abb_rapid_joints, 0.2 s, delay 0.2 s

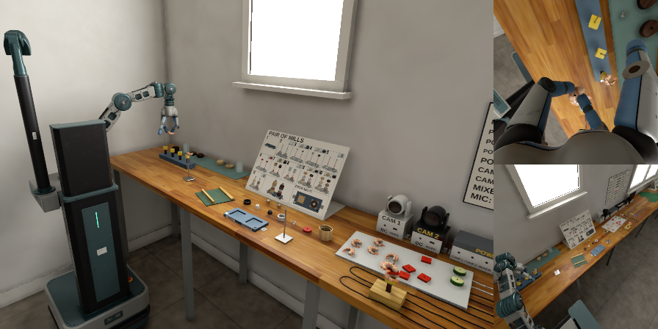R joints 61 41 34 51 2 99 47, 49 -578 1101, 2 5 -100, -88 -48 -4, 13, tips 0 -16 157, 111 0 149, 0 17 157, -110 0 149. Torso joints 588. Base. Camera -1694 414 1558, 68 -66 -33, -69 -72 2
MoveAbsJ [60.6,41.4,33.5,50.7,2.1,98.7,47.3], vmax, fine, tool0;
g_MoveTo 13.4;
Set_thumb [0.0,-15.7,157.3];
Set_index [110.6,0.0,148.5];
Set_middle [0.0,16.7,157.4];
Set_ring [-110.2,0.0,148.8];
Set_torso [587.7];
Set_base [0.0,0.0,0.0];

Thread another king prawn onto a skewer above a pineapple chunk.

MoveAbsJ [58.6,42.3,34.4,52.3,2.8,93.7,46.7], vmax, fine, tool0;
g_MoveTo 0.0;
Set_thumb [0.0,-13.0,156.2];
Set_index [110.7,0.0,148.5];
Set_middle [0.0,11.8,155.3];
Set_ring [-110.6,0.0,148.6];
Set_base [-0.3,0.0,0.0];
